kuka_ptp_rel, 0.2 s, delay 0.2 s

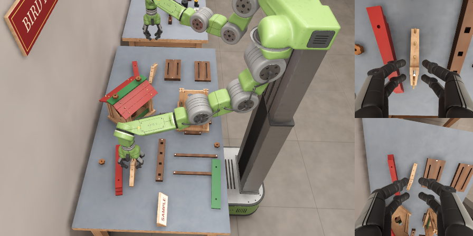R joints 30 13 64 27 132 132 -88, 529 -456 247, 0 0 -100, -99 -17 0, 19, tips 18 -18 147, 18 18 146, -18 18 146, -18 -18 146. L joints 10 16 44 20 29 -96 19, 578 286 68, 0 0 -100, -100 0 0, 33, tips 18 25 147, 18 -25 146, -18 -25 147, -18 25 147. Torso joints 839. Base. Camera 365 954 1254, 1 -62 -78, -100 -2 1

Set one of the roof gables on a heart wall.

R: PTP_REL {A1 0.01, A2 -0.06, A3 0.06, A4 0.02, A5 -0.01, A6 0.03, A7 -0.03}
R: GRIP(19.6)
L: PTP_REL {A1 -0.04, A2 1.05, A3 -1.93, A4 -0.41, A5 -0.67, A6 1.68, A7 -0.62}
L: GRIP(33.3)
